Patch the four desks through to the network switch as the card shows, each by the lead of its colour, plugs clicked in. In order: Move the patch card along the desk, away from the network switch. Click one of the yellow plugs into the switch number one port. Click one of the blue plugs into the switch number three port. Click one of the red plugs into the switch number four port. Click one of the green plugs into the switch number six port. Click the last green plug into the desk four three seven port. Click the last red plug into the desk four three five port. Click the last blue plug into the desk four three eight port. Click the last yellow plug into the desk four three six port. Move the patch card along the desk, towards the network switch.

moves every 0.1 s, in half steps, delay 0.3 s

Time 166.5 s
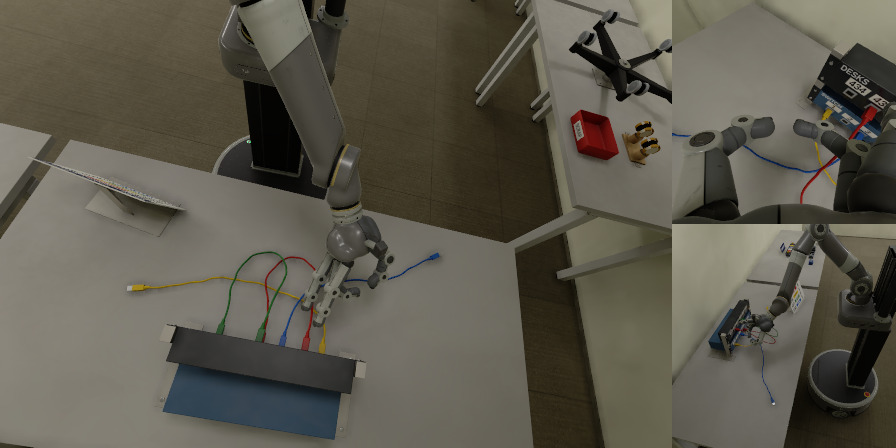C564 R546658284535567435413498452022t500476658i530624657m500522660r470625657e474535370

R560524531500464498500
R564532532502464498500
R566540532502464498500
R566544532500462498500
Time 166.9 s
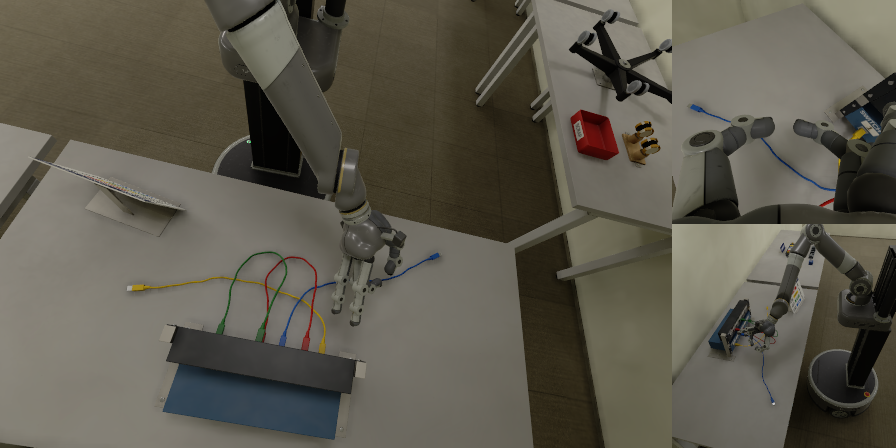C564 R561661293553568449432498427022t500476658i530624657m500522660r470625657e468541366

R562542530500464498500
R556536527500464498500
R552534525500464500500
R547532523500464500500
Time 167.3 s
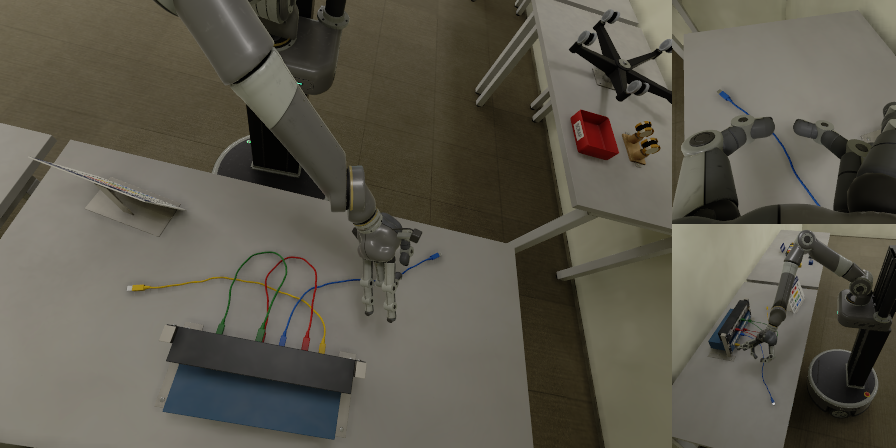C564 R575670300566567466455498411022t500476658i530624657m500522660r470625657e465554357

R545530523500464500500
R541526522500464498500
R539524520502464498500
R539524520502464500500
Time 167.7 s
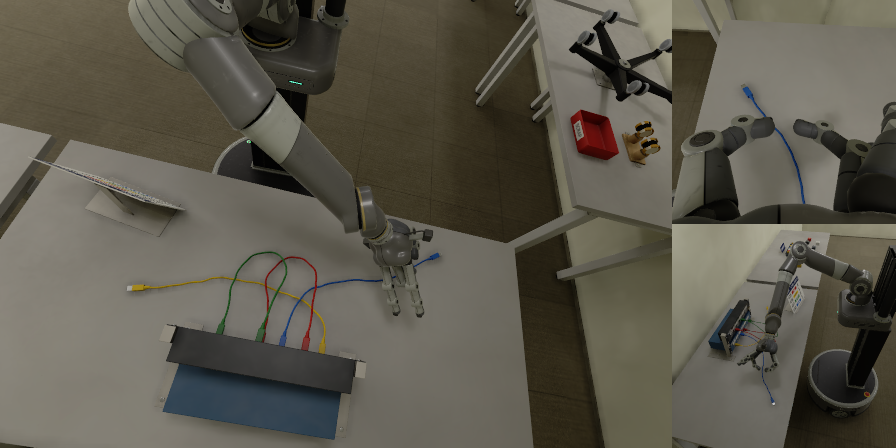C564 R587677307572567485482498402022t500476658i530624657m500522660r470625657e466568350

R539524520500464500500
R537522520500464500500
R533520518500468500500
R531518516500472500500
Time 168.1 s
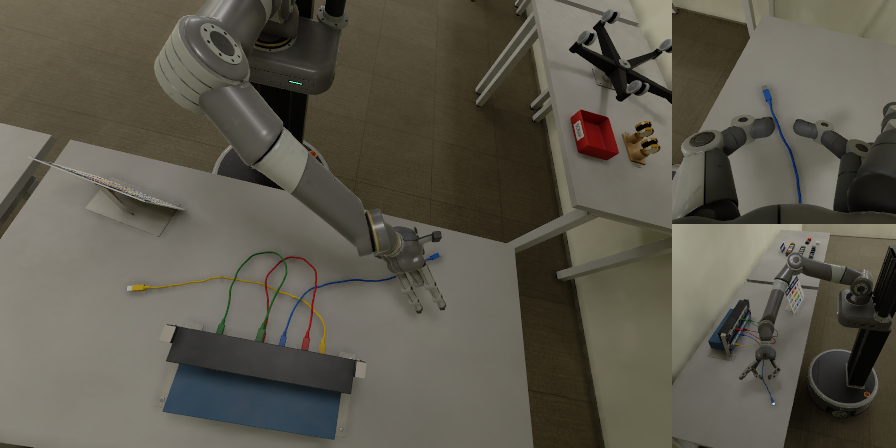C564 R596683312574567506510499400022t500476658i530624657m500522660r470625657e469582345

R527516514500476500500
R521512511500480500500
R512508507500486500500
hold
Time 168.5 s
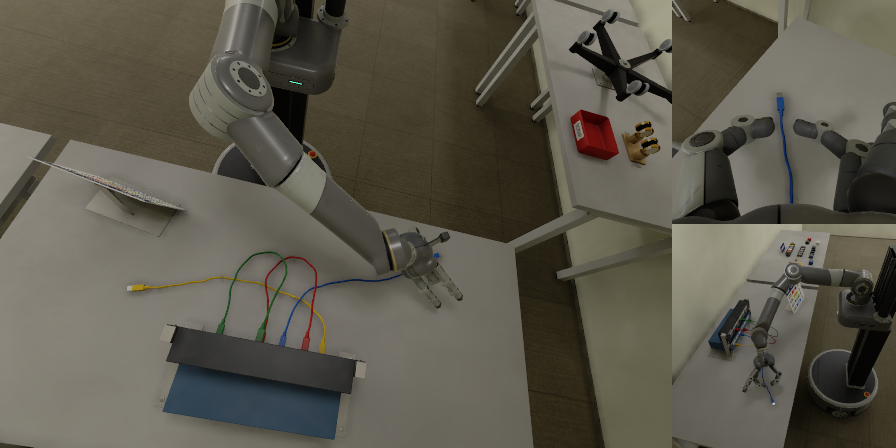C564 R603687316570567524533499406022t500476658i530624657m500522660r470625657e477593343

hold
hold
R500500500
hold
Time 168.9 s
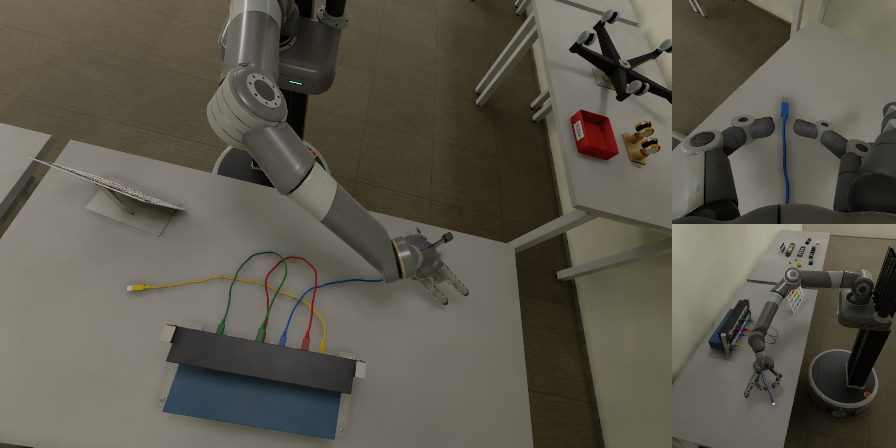C564 R605689318568567530541499409022t500476658i530624657m500522660r470625657e483597342

R510508503498500498500
R524518507494498496500
R533528510492498496500
R535534510490500497500
R529536508492500496500
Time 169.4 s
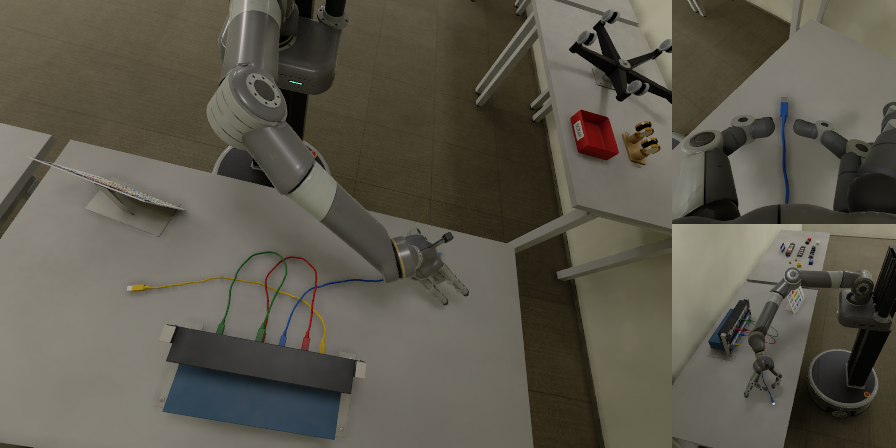C564 R606690318568567529541498409022t500476658i530624657m500522660r470625657e483598342

R520534507496500496500
R514528505498500498500
R508520504
R502510500
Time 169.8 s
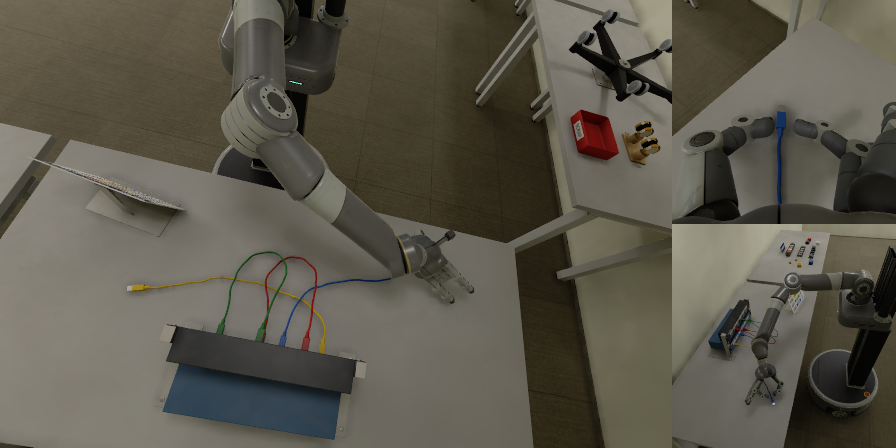C564 R613696320570567526542492410022t500476658i530624657m500522660r470625657e488603342

hold
hold
R500500500500500500500
Rt500502500m500498500
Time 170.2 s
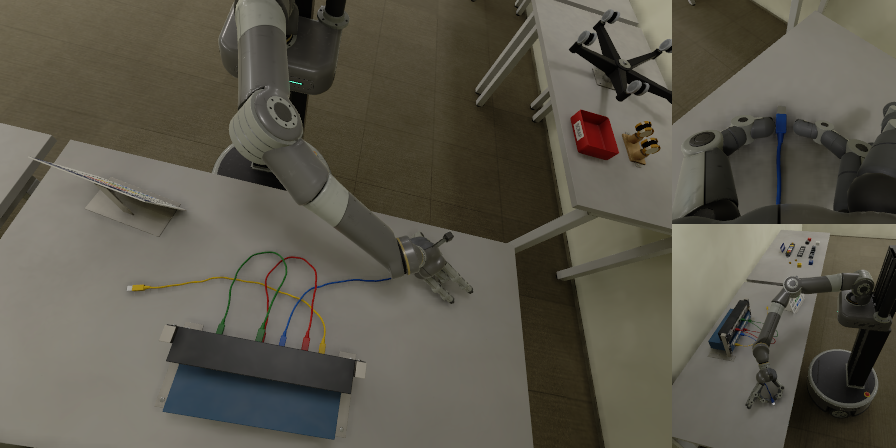C564 R615701321570566525542490410022t500476658i530624657m500522660r470625657e490607342

Rt500505500m500495500
hold
Rm500495500
Rt500503500m500495500
Rt500503500m500495500
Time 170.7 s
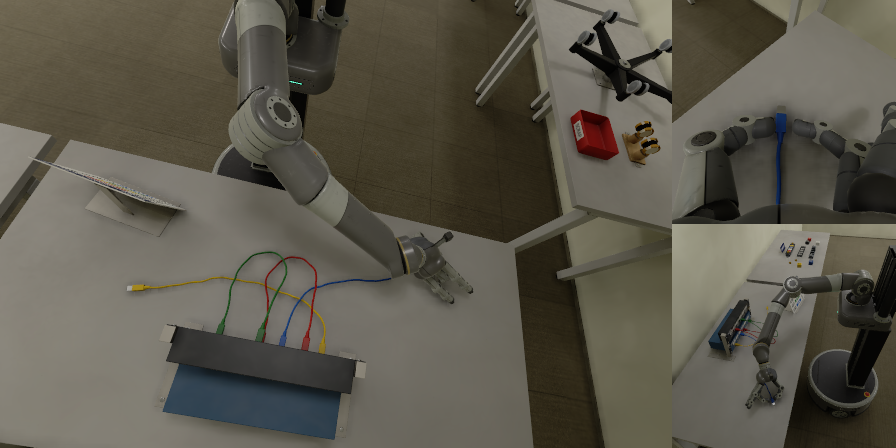C564 R615701321570566525542489410017t500479658i530624657m500519660r470625657e490607342

R500502500t500503500m500495500
Rt500500499m500498499
Rt500506496i500497503m500489493r500495504
Rt500512492i500495505m500480486r500493506
Rt500515491i500493506m500476484r500493506
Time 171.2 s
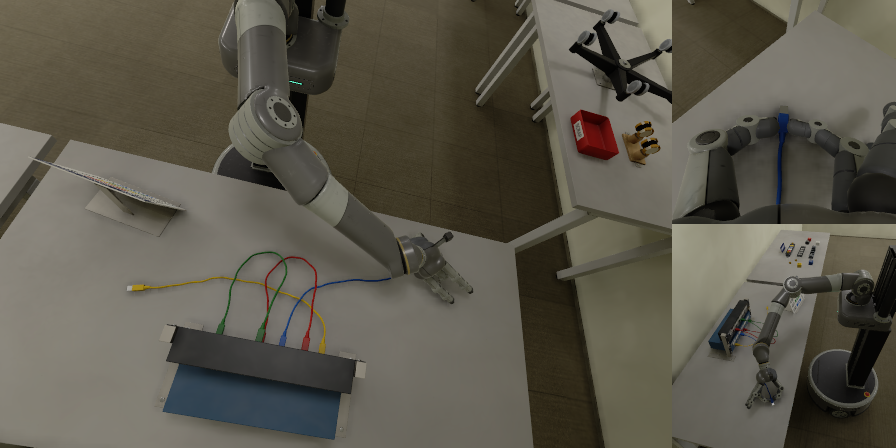C564 R615701320570566525542489410008t500482658i530624657m500514660r470625657e490607342

Ri500492506r500492506
Rt500516491i500492506m500475484r500492506
Ri500492506
Ri500492505r500492506
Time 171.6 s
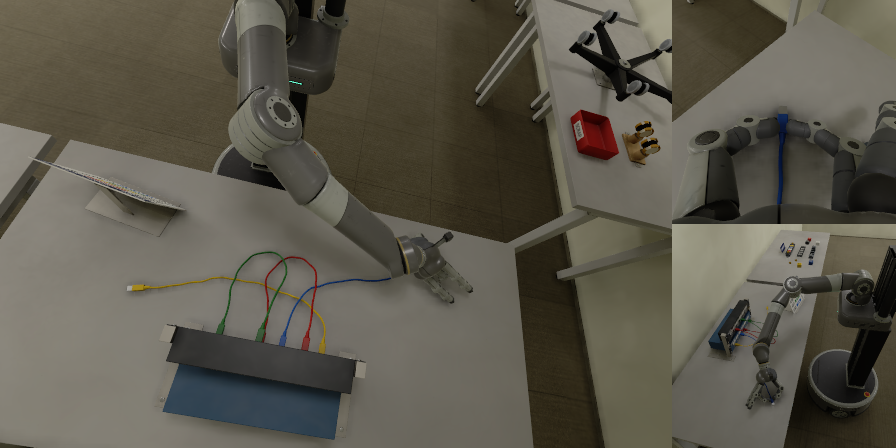C564 R615701320571566525542489410007t500483657i530620661m500513659r470623659e490607342

Rt500516490i500492505
Ri500492505m500475483
Ri500505497r500503497
Ri500515490r500510491
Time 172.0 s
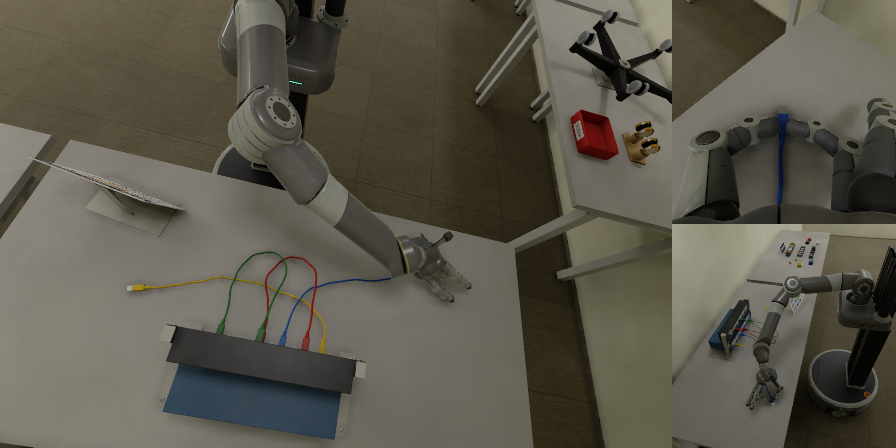C564 R615701320571567524542488410007t500483658i530611668m500512660r470620660e490607342

hold
R500502502i500513490
Ri500507493r500501499
Ri500505495r500497502
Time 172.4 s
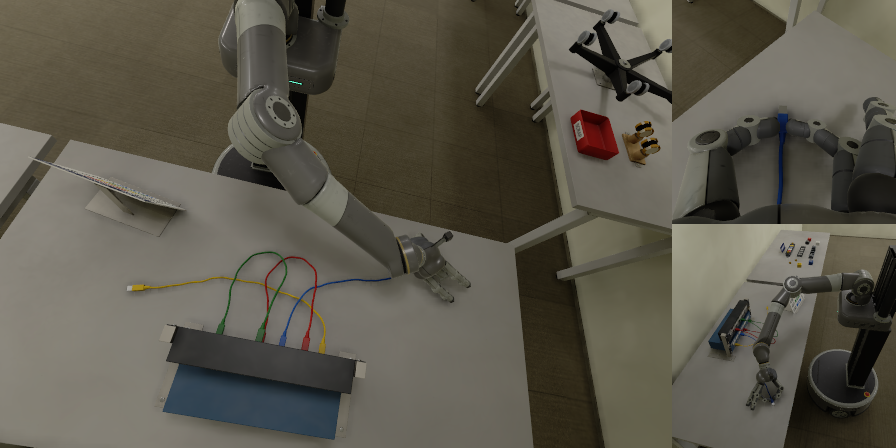C564 R615701320571567524542489410007t500483658i530612667m500513660r470623658e490607342

Ri500505495r500497503
Rr500498502
hold
hold
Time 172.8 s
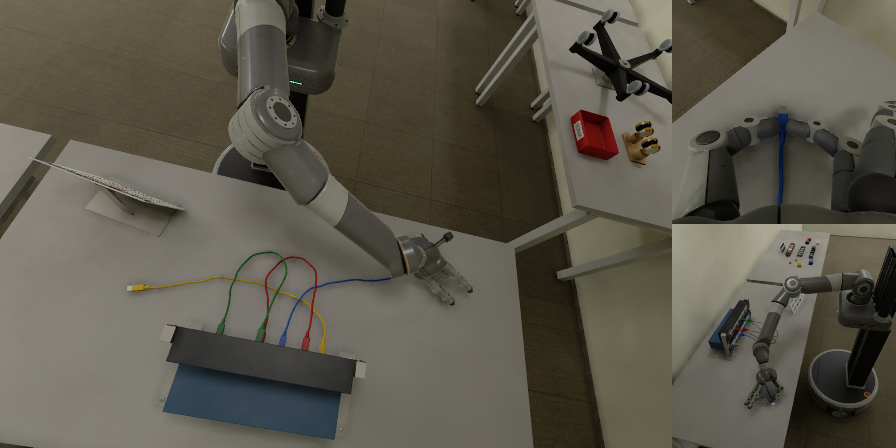C564 R615701320570566525542489410007t500483658i530622660m500513660r470628653e490607342

R492486502500502500500
R482468503500508500500
R464454502500516500500
R448452507502522500500
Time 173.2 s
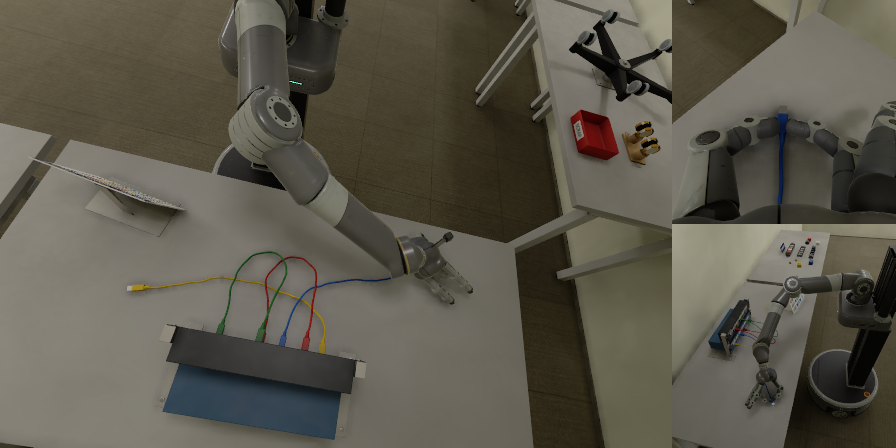C564 R615701320570566525542489410007t500483658i530623658m500513660r470626655e490607342

R432452510502530500500
R424452510502534500500
R418454511502534500500
R418458509504536500500
